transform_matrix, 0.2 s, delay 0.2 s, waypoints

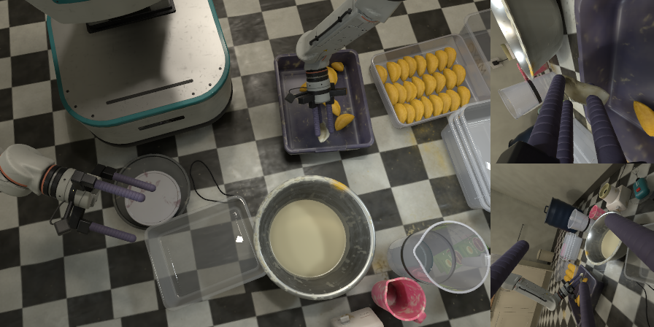R 540 -49 457, 53 83 -17, 77 -56 -31, 116. L 396 466 143, 80 -5 -59, -59 3 -81, 33. Camera 704 123 1193, -25 8 -96, 28 96 0
right matrix: 0.354 0.768 0.534 0.540 -0.032 -0.561 0.827 -0.049 0.935 -0.310 -0.174 0.457; gripper: 0.116
left matrix: -0.059 -0.591 0.804 0.396 -0.998 0.034 -0.048 0.466 0.001 -0.806 -0.592 0.143; gripper: 0.033

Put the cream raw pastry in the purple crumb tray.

right matrix: 0.353 0.768 0.534 0.540 -0.033 -0.560 0.828 -0.049 0.935 -0.310 -0.173 0.457
left matrix: -0.064 -0.591 0.804 0.358 -0.998 0.038 -0.052 0.478 0.000 -0.806 -0.592 0.083; gripper: 0.032
